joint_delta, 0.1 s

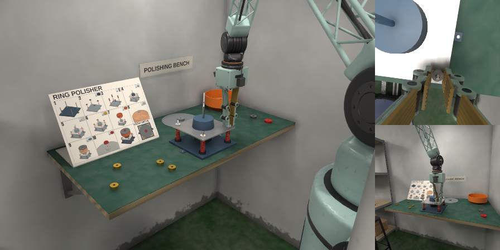R joints 28 48 104 0 27 -28, 711 -360 117, 0 0 -100, 0 -100 0, 20. Torso joints 227. Base. Camera -85 608 625, 68 -62 -39, -67 -74 1

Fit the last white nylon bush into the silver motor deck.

R500502502500493500488 B500500500
